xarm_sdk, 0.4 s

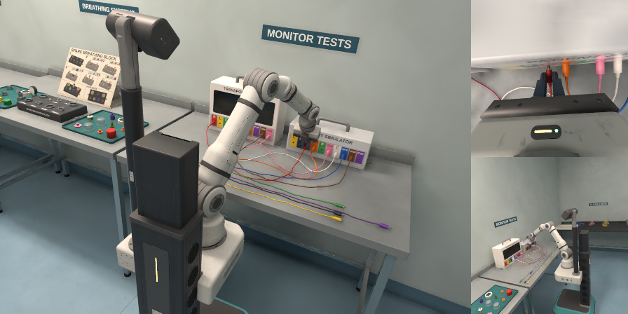R 688 -191 881, 41 -1 -91, -3 -100 0, 11. Base. Camera -748 -417 1557, 82 32 -47, 40 -91 7
arm.set_servo_cartesian([688.1, -191.5, 880.7, -179.8, -24.5, -1.7])
arm.set_gripper_position(84)
base.move(0.0, 0.0, 0.0)

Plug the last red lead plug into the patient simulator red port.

arm.set_servo_cartesian([700.0, -192.4, 880.8, -179.8, -24.5, -1.7])
arm.set_gripper_position(0)
base.move(0.1, 0.0, 0.0)
